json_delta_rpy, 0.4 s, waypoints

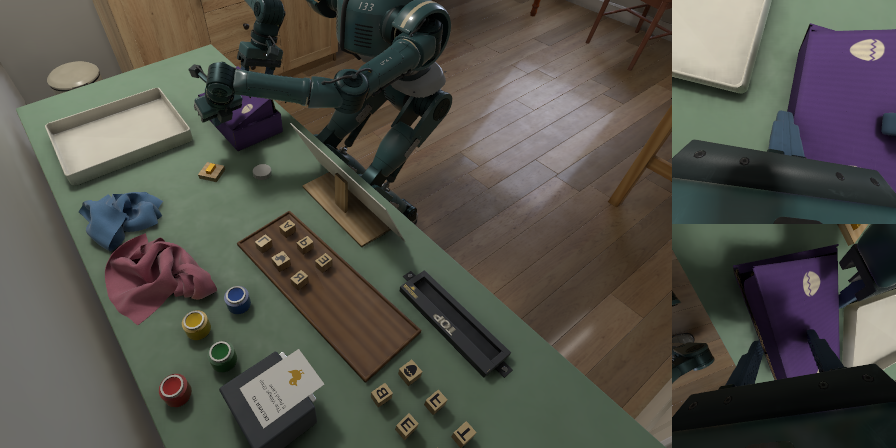R 479 16 99, 37 0 -93, 93 0 37, 62. L 611 34 60, 0 -53 -85, -100 0 0, 0. Base. Camera 929 1041 788, -38 -53 -76, -81 59 -1

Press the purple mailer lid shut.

{"right": {"position": {"x": -9.6, "y": -0.1, "z": -19.6}, "rotation": {"roll": 0.0, "pitch": 0.3, "yaw": 0.1}, "grip": 0.62}, "left": {"position": {"x": 2.0, "y": 11.3, "z": 18.4}, "rotation": {"roll": 0.0, "pitch": 0.1, "yaw": -0.1}}, "base": {"forward": 0.1, "left": 0.0, "turn_left": 0.0}}
